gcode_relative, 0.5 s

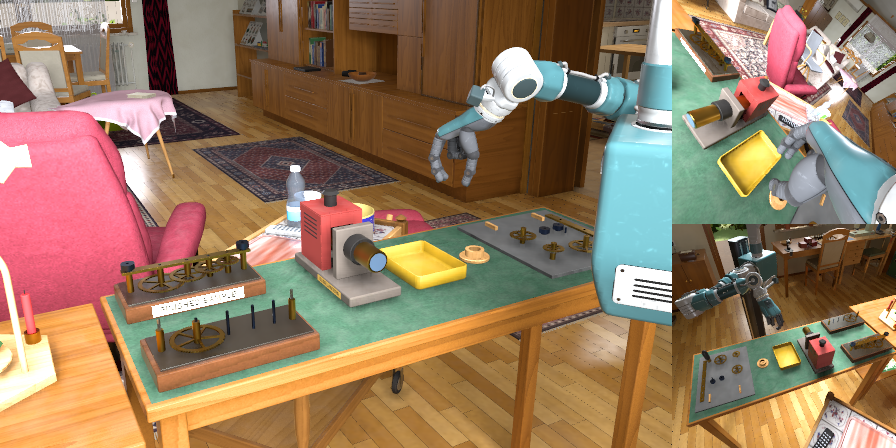R 395 -308 210, 1 1 -100, 96 -28 0, 37, tips 15 21 125, 24 72 125, 6 73 125, -10 40 66, -21 39 60. Base. Camera 62 881 553, 41 -85 -34, -90 -44 -1

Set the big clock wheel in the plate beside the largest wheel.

G91 G1 X-77.9 Y-85.4 Z0.6 A0.0 B-0.1 C4.8 S36.8
